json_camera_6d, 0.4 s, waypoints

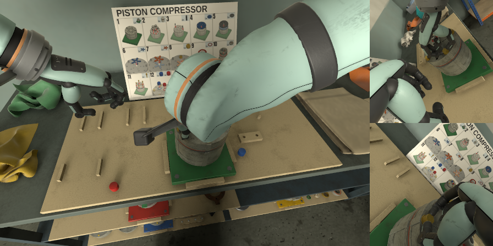R -8 12 373, -1 63 78, -18 -77 61, 4, tips 14 26 90, 15 50 92, 6 37 55. L -150 -22 320, -1 63 78, -89 35 -29, 15, tips 14 -20 91, 14 -58 91, 5 -37 62. Base. Head -1 37. Camera 460, 1 -63 -78
{"right": {"position": [-0.008, 0.012, 0.373], "rotation": [-0.983, 0.135, -0.126, -0.184, -0.767, 0.615], "gripper": 0.004, "thumb": [0.014, 0.026, 0.090], "index": [0.015, 0.050, 0.092], "middle": [0.006, 0.037, 0.055]}, "left": {"position": [-0.150, -0.022, 0.320], "rotation": [0.452, 0.695, -0.559, -0.892, 0.347, -0.290], "gripper": 0.015, "thumb": [0.014, -0.020, 0.091], "index": [0.014, -0.058, 0.091], "middle": [0.005, -0.037, 0.062]}, "base": [0.000, 0.000, 0.000], "head": [-0.017, 0.646]}

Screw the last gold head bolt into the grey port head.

{"right": {"position": [-0.009, 0.012, 0.374], "rotation": [-0.586, 0.630, -0.510, -0.810, -0.454, 0.370], "gripper": 0.005, "thumb": [0.015, 0.028, 0.090], "index": [0.015, 0.049, 0.092], "middle": [0.006, 0.037, 0.062]}, "left": {"position": [-0.149, -0.022, 0.320], "rotation": [0.460, 0.693, -0.555, -0.888, 0.352, -0.297], "gripper": 0.015, "thumb": [0.014, -0.020, 0.091], "index": [0.014, -0.058, 0.091], "middle": [0.005, -0.037, 0.062]}, "base": [0.001, -0.001, 0.000], "head": [-0.017, 0.645]}
